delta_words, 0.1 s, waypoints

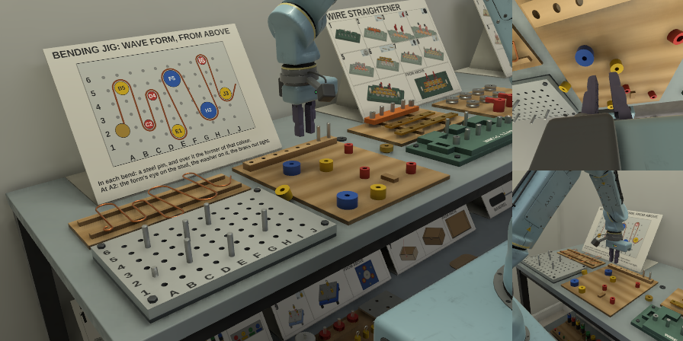R 67 276 899, 1 100 0, 80 0 60, 16. Camera 368, -2 37 93, 100 6 0

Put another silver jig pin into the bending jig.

R right 38 down 2 away 123 tipaway 0
